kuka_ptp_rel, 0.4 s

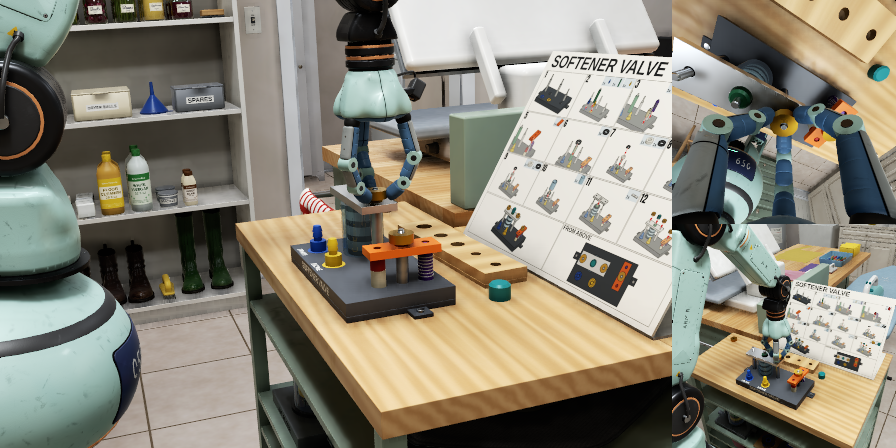R joints -6 10 119 -1 43 90, 389 42 121, 0 0 -100, 12 -99 0, 23, tips 0 -19 146, 18 9 146, -17 10 146. Torso joints 286. Base. Camera 174 -890 340, 16 95 -26, 98 -19 -5

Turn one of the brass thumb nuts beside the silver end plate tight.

PTP_REL {A1 -0.02, A2 0.01, A3 0.02, A4 -0.09, A5 -0.03, A6 49.54}
GRIP(8.4)
